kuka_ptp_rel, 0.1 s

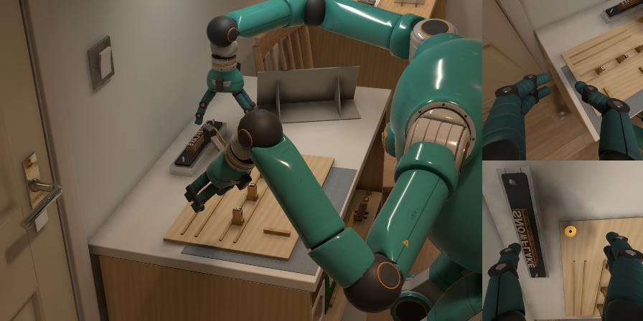R joints 118 53 -75 87 97 -93 -115, 565 -110 85, 0 -1 -100, -100 9 0, 126, tips 0 -75 146, 12 74 147, -12 74 146. L joints 35 74 36 118 -87 96 -92, 472 369 180, 50 -36 -79, -58 -81 0, 38, tips 0 28 145, 12 -27 146, -12 -27 146. Torso joints 359. Base. Camera 100 1548 943, 22 -84 -49, -97 -23 -4

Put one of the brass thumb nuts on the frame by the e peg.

R: PTP_REL {A1 0.26, A2 -1.54, A3 0.03, A4 -1.39, A5 -0.17, A6 -0.16, A7 -0.32}
L: GRIP(38.2)
SET_base({forward 0.0, left 0.0, turn_left -0.76})
